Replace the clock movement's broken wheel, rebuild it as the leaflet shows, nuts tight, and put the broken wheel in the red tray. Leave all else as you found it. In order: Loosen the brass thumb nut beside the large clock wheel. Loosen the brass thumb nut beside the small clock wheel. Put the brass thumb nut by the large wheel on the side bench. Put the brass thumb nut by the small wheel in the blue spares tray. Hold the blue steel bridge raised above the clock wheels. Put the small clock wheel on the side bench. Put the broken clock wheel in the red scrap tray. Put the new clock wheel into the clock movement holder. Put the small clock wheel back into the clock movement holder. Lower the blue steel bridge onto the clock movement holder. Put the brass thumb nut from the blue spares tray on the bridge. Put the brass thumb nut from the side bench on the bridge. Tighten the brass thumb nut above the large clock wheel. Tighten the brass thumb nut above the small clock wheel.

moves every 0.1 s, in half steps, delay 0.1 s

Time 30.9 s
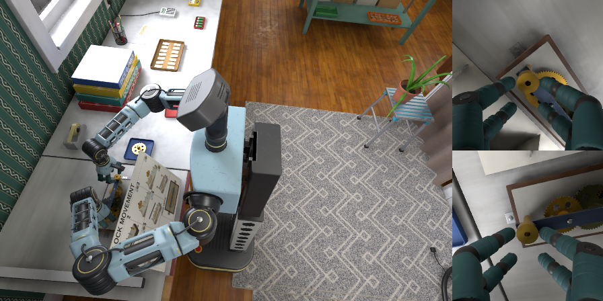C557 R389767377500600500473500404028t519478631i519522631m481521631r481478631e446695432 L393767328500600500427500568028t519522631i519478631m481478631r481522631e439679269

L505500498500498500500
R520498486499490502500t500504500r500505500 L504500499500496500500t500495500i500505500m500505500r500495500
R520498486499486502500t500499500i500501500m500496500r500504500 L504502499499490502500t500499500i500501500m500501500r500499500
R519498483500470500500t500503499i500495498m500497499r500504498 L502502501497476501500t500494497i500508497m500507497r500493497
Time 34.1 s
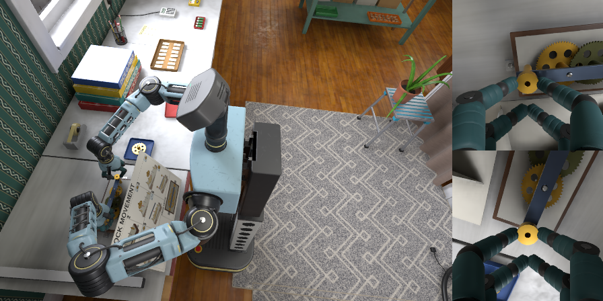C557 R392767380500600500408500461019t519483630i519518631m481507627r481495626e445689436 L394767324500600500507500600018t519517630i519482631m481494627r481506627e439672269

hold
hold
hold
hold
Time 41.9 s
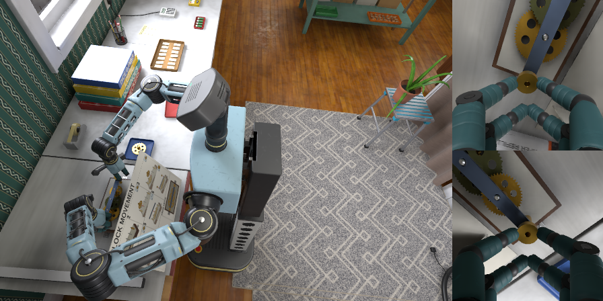C557 R396766380500600500416500554019t518483630i519518631m481506627r481494627e446689439 L392766320500600500586500550018t518516631i519482631m481494627r481506627e441674266

R489498502500344500500 L521500518500346500500i499520492m500507497r500492497
R491498497500360500500 L515500518498362499500t501487495i499521491m500508496r500492496
R495498492500380500500 L512500515497384501500i499521491e478514543
R502498490500410500500 L509500512497414501500i499521491r500492496e477514545
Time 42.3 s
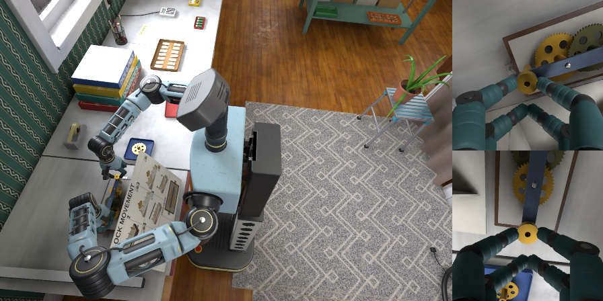C557 R392766380500600500403500477019t518483630i519518631m481506627r481494627e446689437 L394766324500600500523500597018t519516631i519482631m481494627r481506627e440673268

R506498489500436500500 L505500508499440502500t500487495i499521491e479516541
R510498491500462500500 L505500504500464500500i499521491
hold
hold
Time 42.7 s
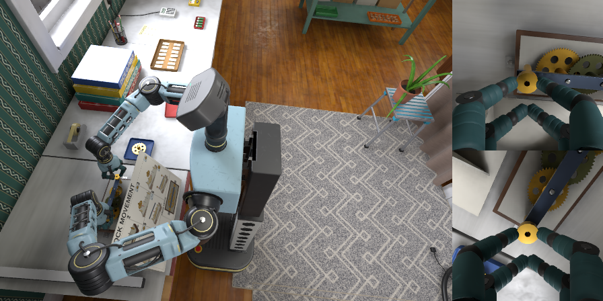C557 R391766380500600500412500452019t518483630i519518631m481506627r481494627e445689436 L394766325500600500496500600018t519516631i519482631m481494627r481506627e439672269

hold
hold
R515498493500498500500t500506498i500489496m500496498r500504498 L505500498499502502500t500493498i500511496m500504498r500496498
R517498493500508500500t500501500i500501500m500499500r500499500 L504500495499512502500t500499500i500499500m500499500r500499500
R522500497500548500500t500498500i500502500m500502500r500498500 L504500489500552500500t500502500i500498500m500498500r500502500
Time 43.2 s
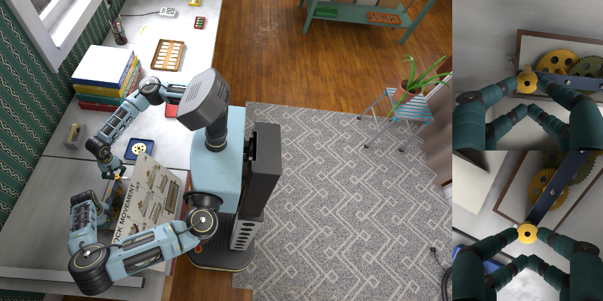C557 R391766380500600500412500453021t519482631i519518631m481507627r481494627e445689436 L394766325500600500497500600020t519517631i519481631m481493628r481506628e439672269

R528500499498592499500t500497500i500504500m500504500r500497500 L502500482498596499500t500504500i500496500m500496500r500504500
R532500499498626499500 L497500478498630499500t500504500i500496500m500496500r500505500e489530517
R534500495498642499500i500501500r500498500 L494500476500644500500e489528517
R532500493500648500500m500506502r500493502 L488500479500648500500i500499500m500494502r500507502e488526521
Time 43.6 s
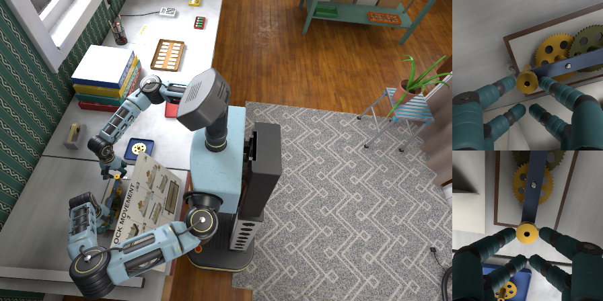C557 R394766380500600500401500512027t519479631i519522631m481510627r481491627e446689438 L394766322500600500556500583028t519521631i519477631m481489628r481511628e440674267

R530500487500650500500t500501500 L485500482500650500500i500501500m500492503r500508503e484532526
R527502484500650500500m500506502r500493502 L485502488499650502500m500492503r500508503e482532532
R524502481500648500500t500500501i500501500m500506502r500494502 L483502494500652500500m500493502r500506502e481536536
R518500481500650500500t500499500m500505502r500495502 L484500498500652500500r500504501e479534541
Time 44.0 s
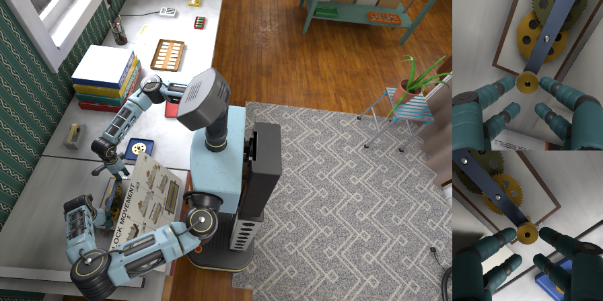C557 R397766378499600500444500583026t519479631i519521631m481516629r481483629e446690439 L390766320500600500599500513028t519522631i519478631m481481631r481519631e440675266

R514498479500650500500t500499500m500504501 L485498505500652500500r500503500e477530547
R508500477500650500500m500503501r500497501 L488500510500652500500r500502500
R504500476499650502500m500503501 L490500516500650500500m500499500
R500500477499648502500r500498500 L495500519500652500500
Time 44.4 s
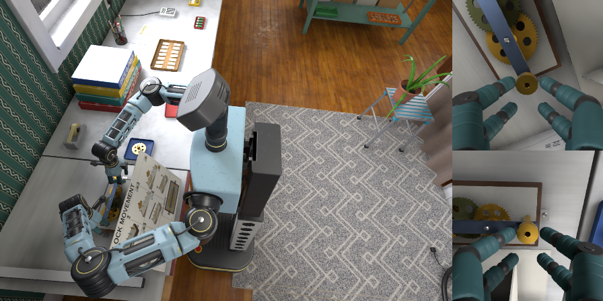C557 R398766374500600500525500597028t519478631i519522631m481520631r481480631e446691436 L387766321501600500575500434028t519522631i519478631m481479631r481522631e439677269

R497500478500648500500 L500502523500652500500e476534555
R493500483500648500500r500499500 L504500525502652501500e476528555
R491498484500648500500e491514443 L508500526500652500500e480526555
R490498488499648502500 L514500526500652500500e479528552
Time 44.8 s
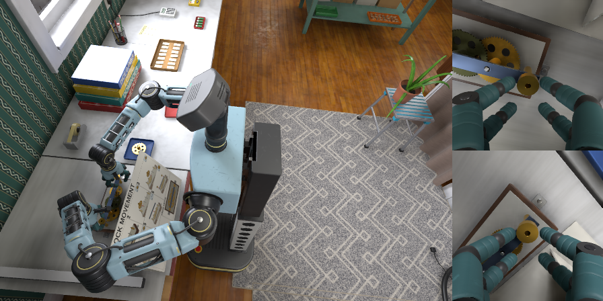C557 R396766371500600501589500545028t519478631i519522631m481522631r481478631e445692432 L385766325501600500499500400028t519522631i519478631m481478631r481522631e438679271

R489498490497646501500 L518500526500652500500e484528545
R491498495497646501500 L523502523500652500500e485526541
R494498500498646499500 L527500520500652500500e486524538
R497498503498646499500 L529500515500650500500e488522532
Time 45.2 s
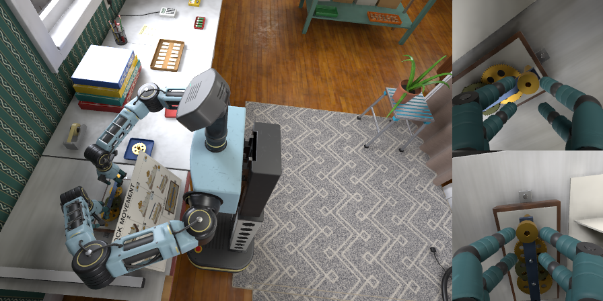C557 R392766371500600500593500463028t519478631i519522631m481522631r481478631e444693430 L387766328501600499424500435028t519522631i519478631m481478631r481522631e437680273

R500498506498644499500 L529500508500650500500e491520526
R504498508500644500500 L531500503500650500500e493518521
R509498510500642500500 L530500500500648500500e493518519
R514496509498626499500 L527500497500632500500e494518517
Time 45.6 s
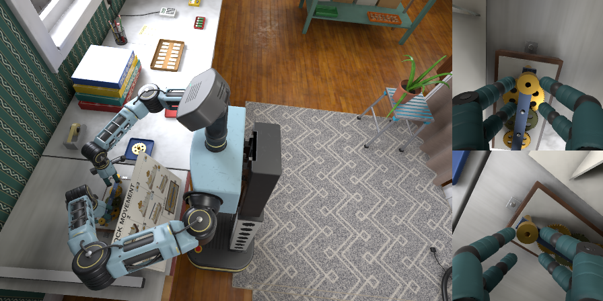C557 R389766374500600500533500406028t519478631i519522631m481522631r481478631e445693430 L390766329500600499401500513028t519522631i519478631m481478631r481522631e438679271

R517496506498604499500 L523502495500610500500
R518496502498576499500 L517502493500582500500
R518498496498550499500 L513500494500558500500
R520498492500526500500 L508500495500534500500
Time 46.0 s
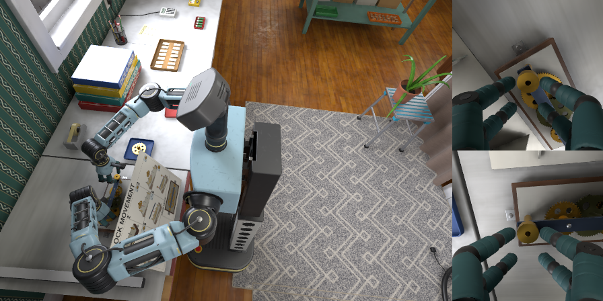C557 R389766377500600500477500403028t519478631i519522631m481522631r481478631e445694432 L393766328500600500424500565028t519522631i519478631m481478631r481522631e439680269

hold
hold
R519496488497496501500
R519496488497494501500
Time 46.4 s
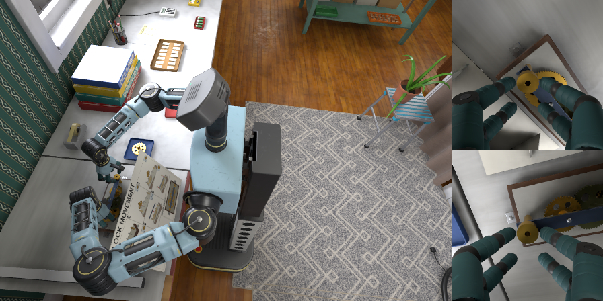C557 R389766377500600500473500404028t519478631i519522631m481522631r481478631e445694432 L393766328500600500427500568028t519522631i519478631m481478631r481522631e439680269

hold
hold
Rt500504500i500495500m500495500r500504500 L505500498497498501500t500494500i500505500m500505500r500495500
R517498487498492499500
R517498487498490499500t500504500i500495500m500495500r500504500 L504500499497496501500t500494500i500505500m500505500r500495500
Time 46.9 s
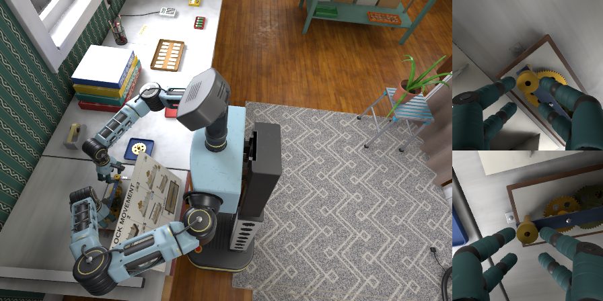C557 R389766377500600500473500404024t519480631i519520631m481520631r481480631e445694433 L393766328500600500426500567023t519519632i519480631m481480631r481520631e439680269

R517498487500486500500t500499500i500499500m500496500r500504500 L504500499500492500500t500498499i500501500m500501500r500499500
R519498483500470500500t500502499i500496499m500496499r500503499 L502500501500476500500t500493497i500508497m500507497r500493497
R518498479500448500500t500508498i500488496m500490496r500509497 L499502502500454500500t500489495i500516493m500514494r500487494
R520496473498410499500t500513496i500481493m500484493r500515494 L494500504498416499500t500486494i500520491m500517492r500483492e482514544
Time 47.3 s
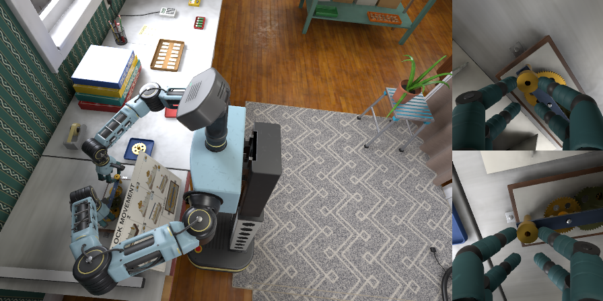C557 R389766377500600500481500402022t519481631i519519631m481514631r481484630e445694432 L393766328500600500421500562020t519518631i519482631m481486630r481514630e439680269

R522496470497374501500t500513496i500480492m500485493r500515494 L490500505498380499500m500512495r500488495
R527496467499350502500t500514495i500479491m500489495r500511495 L486500503498356499500
R530496468499340502500 L485498501497346501500i500518493r500494498e483520547
R534496472500338500500 L487498495497344501500e484520543
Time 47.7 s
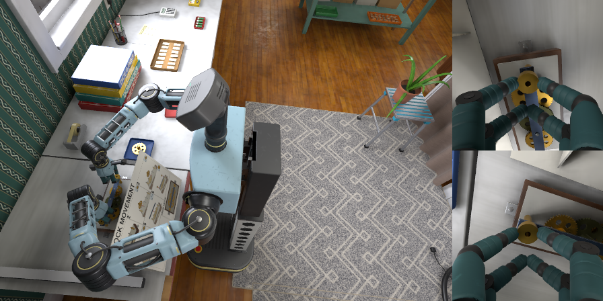C557 R389766374500600500544500410019t519483631i519518631m481505627r481493627e445693430 L390766329501600500400501501018t518517631i519483630m481494627r481506626e438680272

R536498477500338500500 L491500490498344499500e485514541
R538498482500338500500 L494500487498344499500e486518538
R540498489500338500500 L497498484498344499500e488516534
R539498497500338500500 L503498480498344499500e491516526
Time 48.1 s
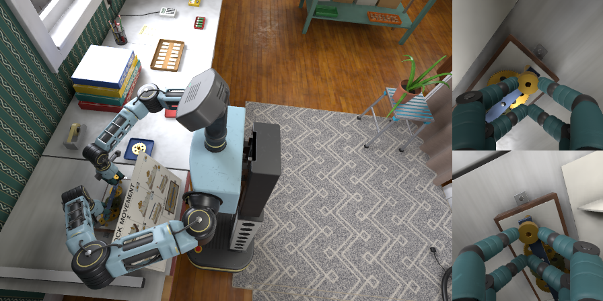C557 R392766371500600500597500478019t519484630i519519631m481505627r481493627e444692430 L386766328501600500436500423018t518518631i519483630m481494627r481506627e437679273

R537498503500340500500 L508498477498344499500e492514523
R533498510500340500500 L514500478498344499500e493512519
R529498515500340500500 L518500479498344499500e494512517
R525500520500340500500 L522500480498344499500e492512516
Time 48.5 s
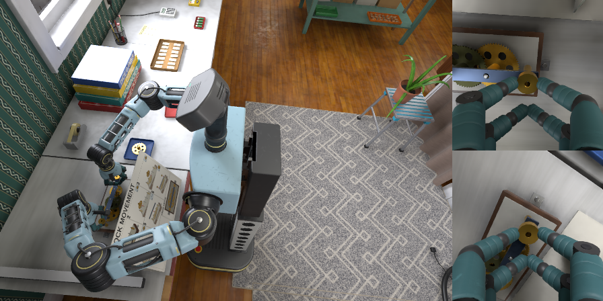C557 R396766372500600500579500562019t518484630i519519631m481505627r481493627e445691433 L385766323501600500520500402018t518517630i519482631m481494627r481506627e438678270

R519500524500340500500 L526498482498344499500e493514514
R514500526502340501500 L529498485498344499500e492512516
R508498526500342500500 L531498490498344499500e492510516
R501498526500342500500 L532498494498344499500e491508518
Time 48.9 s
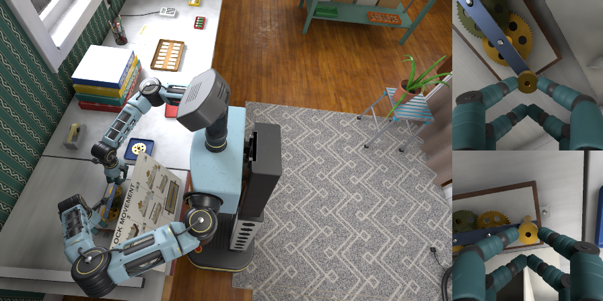C557 R398766375499600500500500600019t518483631i519518631m481505627r481493627e446690437 L387766320500600500589500455018t518517630i519482631m481494627r481506627e440676267

R498498525500342500500 L532498499498342499500e487508525
R493500519500340500500 L530500505498342499500t500487496i500519492e485508529
R491500514500340500500 L528500510498342499500e484506533
R487498508500340500500 L524498515500344500500e480510537
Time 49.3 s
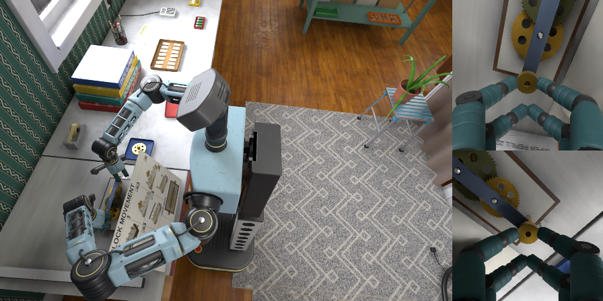C557 R396766379500600500422500563019t518483631i519518631m481505627r481493627e446689439 L392766320500600500591500541018t518517631i519482631m481494627r481506627e441674266

R487498502500344500500 L521500518499346502500e479510541
R491498497500360500500 L515500518499362502500
R495498492500380500500 L512500515498384499500
R499498491500410500500 L509500512498414499500
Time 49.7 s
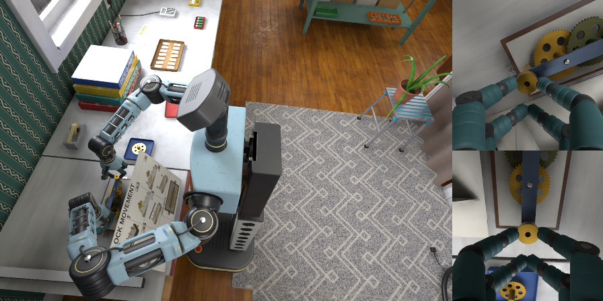C557 R392766380500600500403500477019t519483631i519518631m481505627r481493627e446689437 L394766324500600500523500597018t518516631i519482631m481494627r481506627e440673268

R504498489500436500500 L505500508500440500500
R510498491499462502500 L505500504499464502500
Li499520491
hold
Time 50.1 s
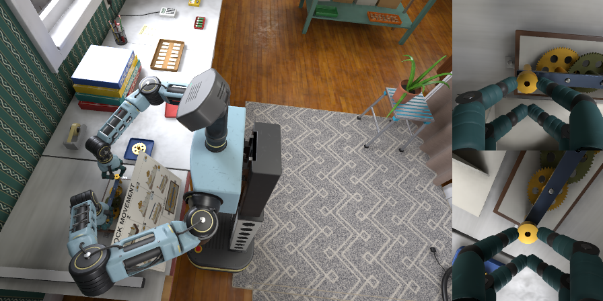C557 R391766380500600500412500452019t519483631i519518631m481505627r481493627e445689436 L394766325500600500497500600018t518516631i519482631m481494627r481506627e439673269

hold
hold
R515498493500498500500t500509497i500484494m500494497r500506497 L505500498500502500500t500491497i499515494m500505498r500495498
R515498493500508500500t500503499i500494498m500498499r500502499 L506500496500512500500t500497499i500505498m500502499r500498499
R520500497500548500500t500499500i500501500m500501500r500499500 L504500489498552499500t500501500i500499500m500499500r500501500e487520525
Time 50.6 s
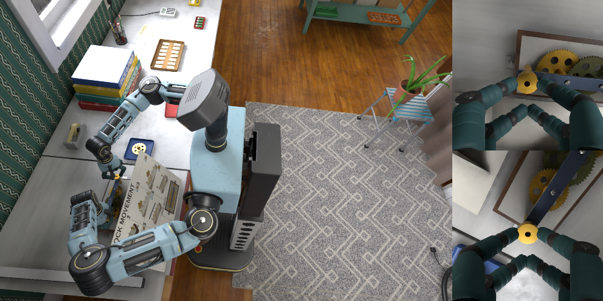C557 R391766380499600500413499451019t519483631i519518631m481505627r481493627e445688436 L394766325500600500496500600019t518517631i519482631m481494627r481506627e440673269

R528500499498594499500t500497500i500503500m500503500r500497500 L502500482498596499500t500503500i500497500m500497500r500503500e489524519
R532500501498628499500t500496500i500505500m500504500r500496500 L497500478498630499500t500504500i500496500m500496500r500505500e489524519
R533500497498642499500 L494500476500644500500r500504500e490530516
R532500493500648500500t500499500i500501500m500507501r500495501 L488500479500648500500t500502500e489532517
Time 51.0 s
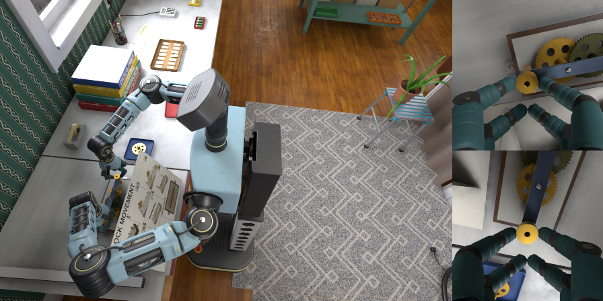C557 R393766380499600500400499501027t518479631i519522631m481508627r481490627e446689438 L394766323500600500546500589026t518520631i519478631m481491627r481510627e440673267

R530500487500650500500m500509502r500493502 L485500482500650500500i500501500m500493502r500506502e488532521
R526500486500650500500m500510503r500492503 L483500488500652500500m500491503r500508503e482532532
R523500483498650499500m500508503r500493503 L484502492500652500500i500501500m500491503r500508503e480530537
R518502481498650499500r500495502 L485500501500652500500m500494502r500506502
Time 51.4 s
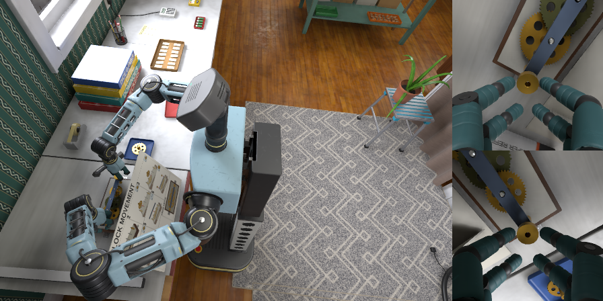C557 R397766378499600500435499576028t518478631i519522631m481518629r481483630e446689439 L391766320501600500597499523028t518522631i519478631m481484629r481516629e440675266

R514502478500650500500m500503501 L485500505500650500500m500496501r500504501
R508500477500650500500r500498500 L488500510500650500500
R504500476500650500500 L491502514500650500500e475532553
R497498478499648502500 L495500519500652500500e476528555
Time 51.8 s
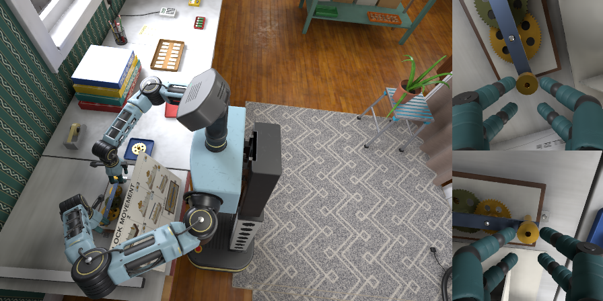C557 R398766375500600500515500599028t518478631i519522631m481521631r481479631e446691436 L387766321501600500582499442028t518522631i519478631m481479630r481521630e439678268

R495500479500648500500 L498500525502652501500e475526557
R493500483500648500500 L503500527502652501500
R491500484500648500500 L509500527500652500500
R490498488499648502500 L515500524500652500500
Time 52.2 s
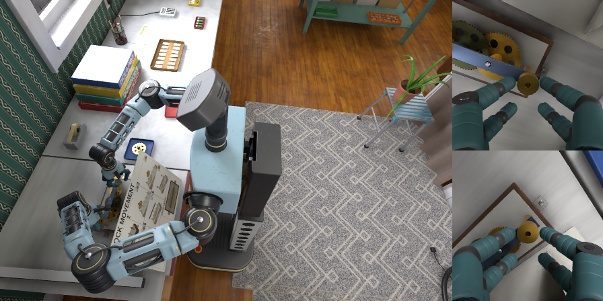C557 R396766372500600500584500554028t518478631i519522631m481521631r481478631e445692432 L385766324501600500510500401028t518522631i519478631m481479630r481521631e438679271

R491498490499646502500 L519500524500652500500e484524545
R493498495497646501500 L522500523500652500500e484520543
R494498500498646499500 L527500520500652500500e486518540
R497498503498646499500 L528500516500652500500e488522534
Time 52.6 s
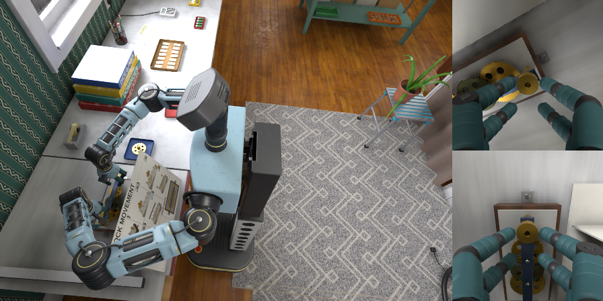C557 R392766371500600500596500473028t518478631i519522631m481521631r481478631e445693430 L386766328501600500432500427028t518522631i519478631m481479630r481521631e437679273

R500498506498644499500 L530500511500652500500e491524526
R504498508498644499500 L530500505500650500500e493524521
R507496509498642499500 L530500498500648500500e494518517
R512496509500626500500 L527500495500632500500e494516517
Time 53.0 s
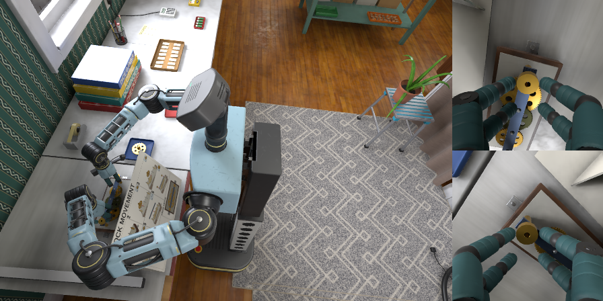C557 R389766374500600500543500410028t518478631i519522631m481521631r481478631e445694431 L390766329500600499400500503028t518522631i519478631m481479630r481521631e438680271

R515496505500604500500 L524500494500610500500
R519498500500576500500 L517502495500582500500
R520498497497550501500 L513502494500558500500
R520496492497526501500
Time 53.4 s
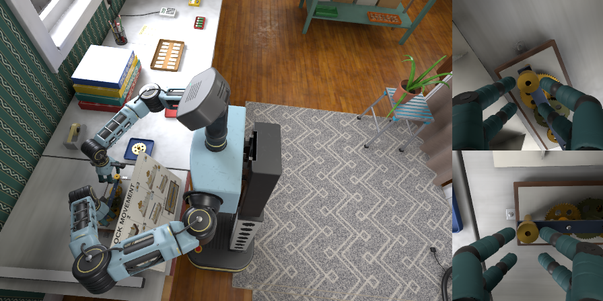C557 R389766377500600501483501402028t518478631i519522631m481521631r481478631e445694432 L393766328500600500420500560028t518522631i519478631m481479630r481521631e439680269

R519496490 L508500496497516501500
hold
hold
L504500499500500500500
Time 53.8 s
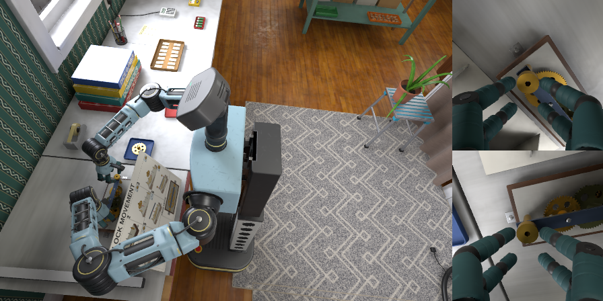C557 R389766377500600500473500404028t518478631i519522631m481521631r481478631e446694433 L393766328500600499427500568028t518522631i519478631m481479630r481521631e439680269

hold
hold
L505502498
hold
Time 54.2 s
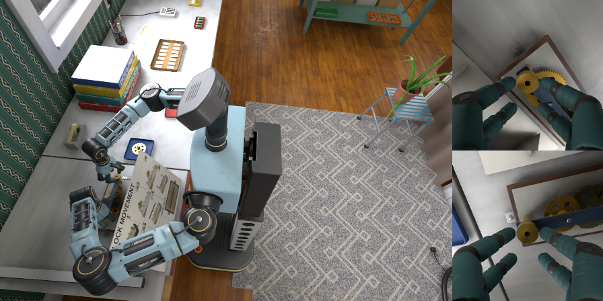C557 R389766377500600500473500404028t518478631i519522631m481521631r481478631e446694433 L393766328500600500427500568028t518522631i519478631m481479630r481521631e439680269

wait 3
Rt500505500i500495500m500496500r500504500 Lt500495500i500505500m500504501r500496501
L505502498498498499500
R519496488498490499500t500505500i500495500m500496500r500504500 L504502499498496499500t500495500m500504500r500496500
R518496485498486499500t500499500i500500499m500496500r500504500 L504502499500490500500t500499500i500501500m500501500r500499500
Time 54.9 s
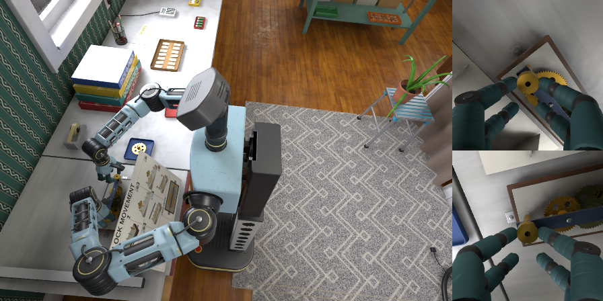C557 R389766377500600500474500403022t518481631i519520632m481518631r481482631e446694433 L393766328500600499426501567021t518519632i519481631m481482631r481518631e439680269

R519498483500470500500t500503499i500495498m500497499r500503499 L502500501499476502500t500494498i500508497m500507497r500493497
R518498479500448500500t500508497i500487495m500491496r500509496 L499500502499454502500t500490496i500515494m500514494r500486494
R520496473500410500500t500513495i500481493m500485493r500515493 L494500504498416499500t500487494i500520492m500518492r500482492e482514544
R522496468498374499500t500513495i500479492m500485494r500515494 L490500505498380499500
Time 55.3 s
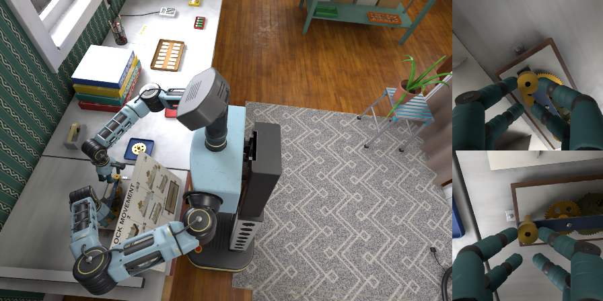C557 R389766376500600500496500400020t519482631i519518631m481509628r481490628e445694431 L392766329500600500413500549019t518518631i519483630m481493627r481507627e439680270

R527496467498350499500t500513495 L486500503498356499500t500486495m500508497r500492497
R530496468499340502500 L485500501497348501500e483520547
R534496472499338502500 L487500495497346501500e484518545
R536496477499338502500 L491500490498344499500e485516541
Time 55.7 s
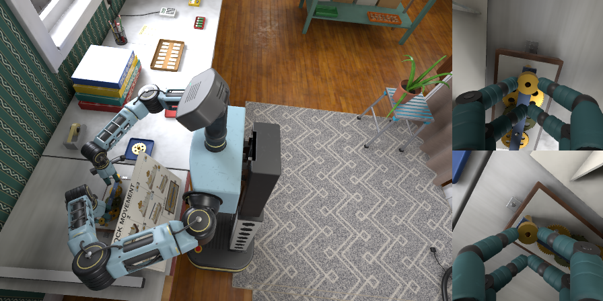C557 R390766372500600500571500430019t518483630i519518631m481506627r481494627e445694430 L388766329501600499405500468018t518517630i519483631m481494627r481506627e437680272

R538496482500338500500 L494500487500344500500e488518534
R538498488500340500500 L497500484500344500500e489518530
R537498496502340501500 L503500480498344499500e490514528
R537498503500340500500 L508500477498344499500
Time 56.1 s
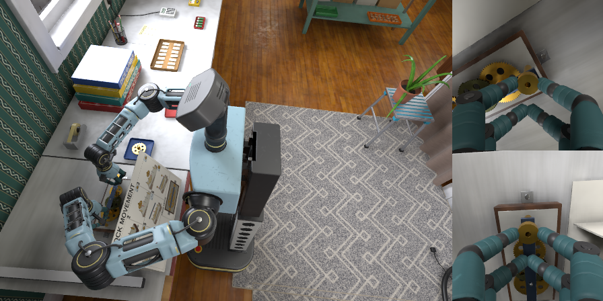C557 R394766371500600500599500511019t518483630i519518631m481506627r481494627e445693431 L385766326501600500465501406018t518517631i519483631m481494627r481506627e438679272

R533498510500340500500 L513500477498344499500
R529498515500340500500 L519500477498344499500
R524498521502340501500 L523500478498344499500e492512516
R519498524502340501500 L526500482498344499500e491510518
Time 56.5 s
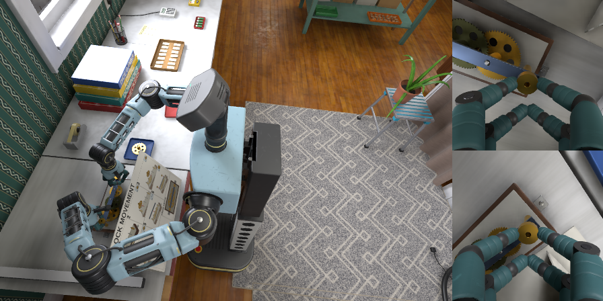C557 R397766373499600500554500584019t518483630i519518631m481506627r481494627e445691435 L386766322500600500552500414018t518516630i519482631m481494627r481506627e439678269

R512498526502342501500 L529500485498344499500e491504520
R508498526500342500500 L529498489498344499500e491508518
R502500524501342498500 L530500494498344499500t501488496i499521492e491508520
R496500522501342498500 L530500498498344499500e487510525
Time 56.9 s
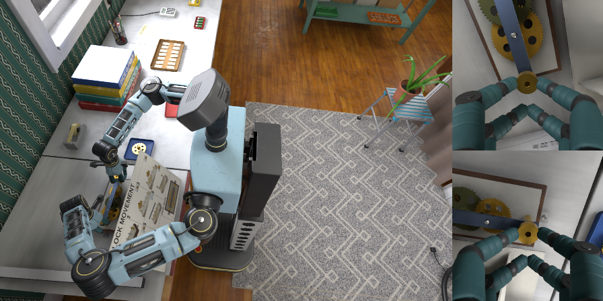C557 R398766377499600500467500595019t518483630i519518631m481506627r481494627e446690438 L389766320500600500599500487018t518517631i519482631m481494627r481506627e440676266

R491500518502342501500 L530500505498344499500e485508529
R491500514500340500500 L529500508498342499500e485510529
R488500509500340500500 L527500514497342501500e480512537
R488498504500342500500 L522500516497346501500e479510541
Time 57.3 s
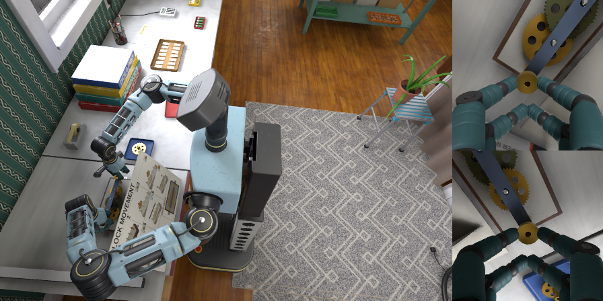C557 R395766380500600500406500534019t518483630i519518631m481506627r481494627e446689439 L393766321500600500573500569018t519517631i519482631m481494627r481506627e441674266

R491498497500360500500 L517500517499362502500e479510541
R494496494500382500500 L512498515500384500500e478512543
R499496491500412500500 L509496512500414500500
R505492491500436500500 L505494508500440500500
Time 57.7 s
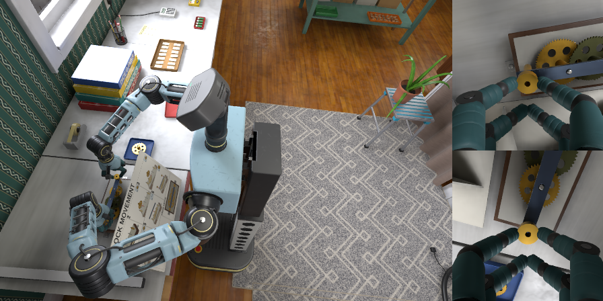C557 R392765380500600500408500461019t518483630i519518631m481506627r481494627e446689437 L394766324500600500507500600018t519517631i519482631m481494627r481506627e440672268

R510488491500462500500 L505488504499466502500
R513484492 L506484502
R513480492500490500500 L504480499498494499500
R515482493 L505482498498498499500
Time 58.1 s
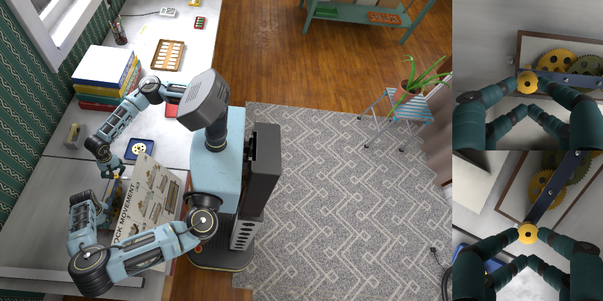C557 R391763380500600500413500451019t518483630i519518631m481506627r481494627e445688436 L395764325499600500496500600018t519517631i519482631m481494627r481506627e440671268

R515486493 L505488498
L505494498
hold
hold
